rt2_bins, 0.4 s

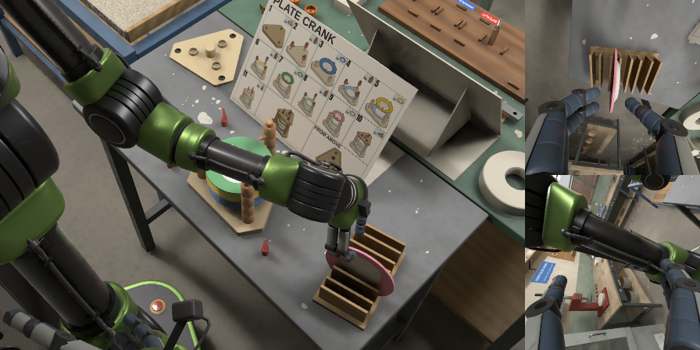R 121 -346 1420, -52 79 -32, 55 2 -83, 126, tips 0 -75 146, 12 74 147, -12 74 147. L 555 -195 1044, 16 -20 -97, 80 61 0, 35, tips 0 26 146, 12 -25 147, -12 -25 147. Base. Camera 228 -602 2019, 19 51 -84, 94 -35 0

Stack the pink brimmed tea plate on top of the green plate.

0 128 128 128 128 128 128 0 128 128 128 128 128 128 128 128 128 132 125 117 124 131 126 201 128 124 128 128 132 128 128 130 128 128 128 128
